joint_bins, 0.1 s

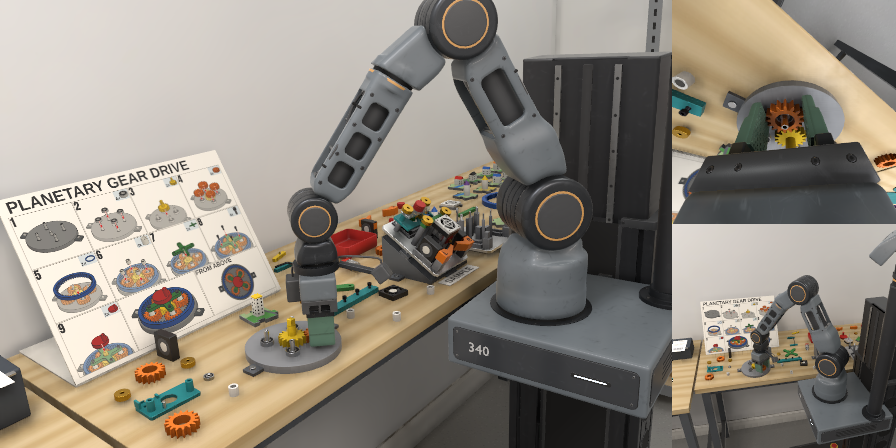R joints 43 20 126 0 35 5, 323 -246 29, 0 0 -100, 74 67 0, 43. Torso joints 475. Base. Camera 1006 365 482, -74 -61 -29, -62 78 -7

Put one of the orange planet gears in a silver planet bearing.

128 128 128 128 127 128 157 128 128 128 128
